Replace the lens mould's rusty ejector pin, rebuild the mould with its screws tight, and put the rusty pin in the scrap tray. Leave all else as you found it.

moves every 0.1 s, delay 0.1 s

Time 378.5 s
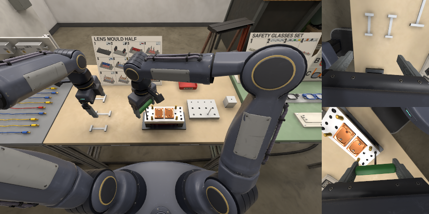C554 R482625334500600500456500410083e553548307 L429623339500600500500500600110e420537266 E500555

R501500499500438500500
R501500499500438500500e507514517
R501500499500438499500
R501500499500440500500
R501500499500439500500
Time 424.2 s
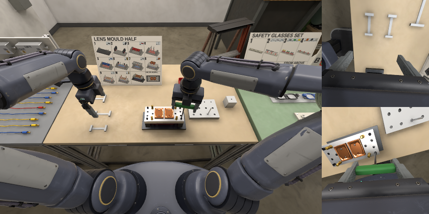C554 R524624335500600500598500481083e584545287 L429623339500600500500500600110e420537266 E500555

R500490499500516500500
R500482499500533500500
R500480500500546500500
R500485501500554500500
R500491503500558500500
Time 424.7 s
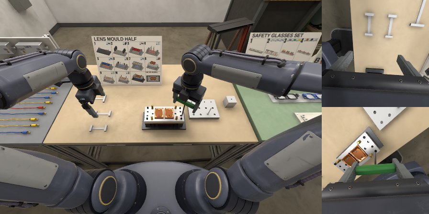C554 R524617335500600500570500428083e581542283 L429623339500600500500500600110e420537267 E500555

R501494505500559500500
R500496506500561500500
R500498506500561500500e496499503
R500500506500560500500
R501500507500559500500
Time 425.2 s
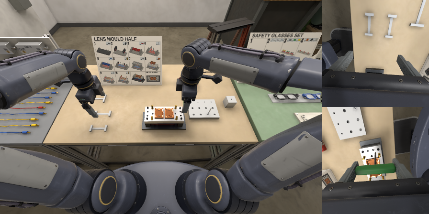C554 R524616338500600500481500402083e578541283 L429623339500600500500500600110e420537266 E500555

R500499507500559500500
R500499506500560500500
R500499506501560500500
R500499507501560500500
R501499507500560500500
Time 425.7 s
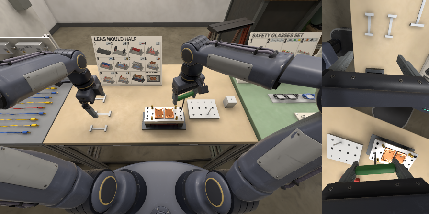C554 R524616342500600500402500479083e574540284 L429623339500600500500500600110e420537266 E500555

R501499507500560501500
R500500506500560501500
R500500506500561500500
R500499506500560500500
R500499507500559500500e495500504
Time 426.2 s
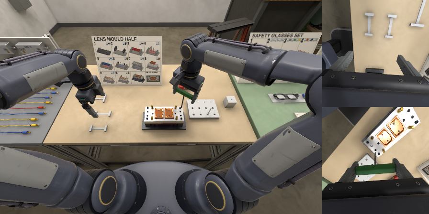C554 R524616346500600500435500576083e570539285 L429623339500600500500500600110e420537266 E500555

R500499506500558500500e495501504
R501500506500555500500
R500501505501551500500
R500502504501544500500
R500504504500538500500
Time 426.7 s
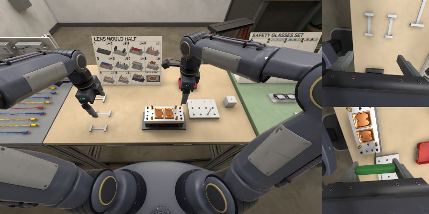C554 R524616349500600500516500599083e567538286 L429623339500600500500500600110e420537266 E500555

R501506503500529500500
R501505501500518500500
hold
R500499499
hold
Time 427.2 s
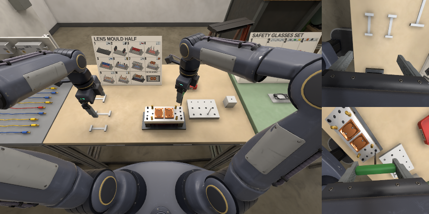C554 R524618351500600500550500587083e565538287 L429623339500600500500500600110e420537266 E500555

R500501499
R500509500500501500500
R501516500
R501515500
R500507499
R500503499
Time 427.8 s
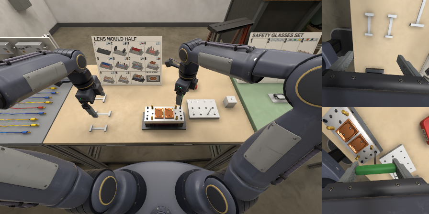C554 R524624351500600500551500586083e565539289 L429623339500600500500500600110e420537266 E500555

R500502499
R501503499
R500503499500496500500
R500501499500476500500
R500500499500454500500
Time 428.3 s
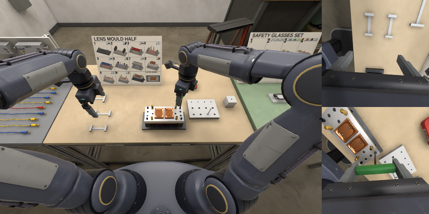C554 R524625351500600500546500589083e565539290 L429623339500600500500500600110e420537266 E500555

R500500498500441501500
R500500498500439501500
R500500498500438500500e511505506
R500500498500438500500
R501500499499439501500
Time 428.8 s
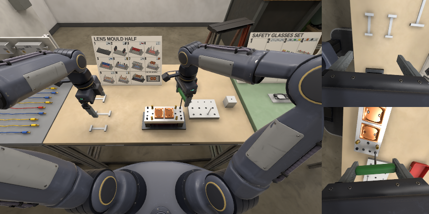C554 R524625351501600501446500584083e569541291 L429623339500600500500500600110e420537266 E500555

R501500499499439501500
R501500499500439500500
R501500498500440500500
R501500499500440500500
R501500499500438500500e510508508
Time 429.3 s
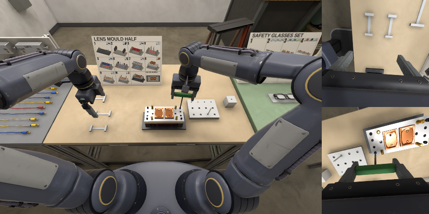C554 R525625351500600500400500491083e574543293 L429623339500600500500500600110e420537266 E500555

R501500499500439500500
R501500499500439500500
R501500499500440499500
R500500499500438499500
R501500500500440500500e511510510
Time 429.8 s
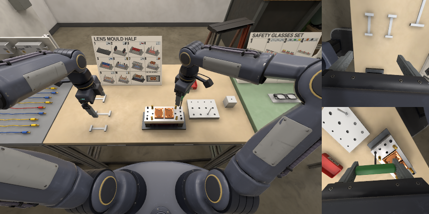C554 R525625351500600500462500408083e578547297 L429623339500600500500500600110e420537266 E500555

R501500500500438500500
R501500500500439500500
R500500500500440500500
R500500500500439500500e510513511
R500500499501438500500
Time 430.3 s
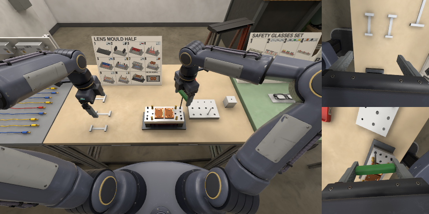C554 R525625351500600500556500417083e583551301 L429623339500600500500500600110e420537266 E500555

R500500499501439500500
R500500499501444500500e510515511
R500500499500464500500
R500500500500485500500
hold
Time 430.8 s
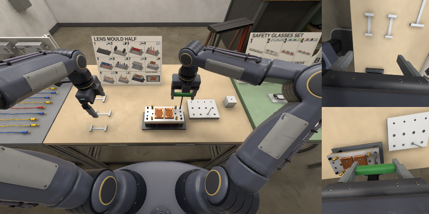C554 R524625351500600500600500501083e588558306 L429623339500600500500500600110e420537266 E500555

R500500499
hold
R500497499
R500494499500504500500
R500493499500524500500
